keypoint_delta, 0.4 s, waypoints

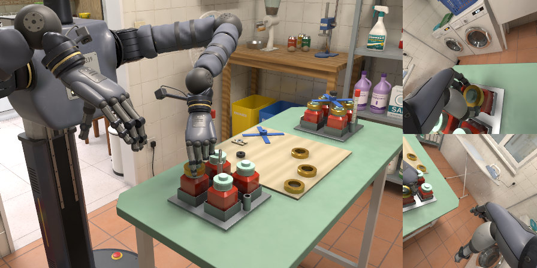R -167 270 624, 0 100 0, 96 -1 -28, 96, tips 15 -12 123, 21 106 124, 4 106 125, -13 107 122, -28 104 102. L -23 450 846, 0 100 0, 0 0 100, 33, tips 15 -13 124, 15 -77 125, 6 -44 64, -10 -41 57, -21 -41 52. Base. Camera 557, 0 39 92, 100 1 0

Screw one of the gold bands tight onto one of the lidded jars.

R500500500 L500500500520500481483500520t501478496i503523495m500499499r499499500l500499499 B500500500
